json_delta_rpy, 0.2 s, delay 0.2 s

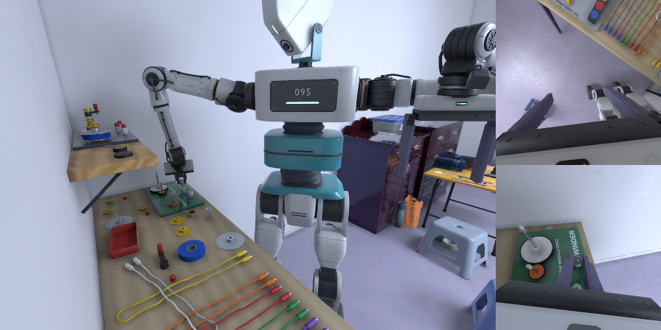R -62 -605 58, -57 -35 -74, -52 86 0, 21. L 349 311 319, 0 0 -100, 0 -100 0, 128. Base. Camera 935 51 515, -91 -27 -32, -28 96 -3

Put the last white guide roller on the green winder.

{"right": {"position": {"x": -0.1, "y": 0.0, "z": -5.6}, "grip": 0.08}}
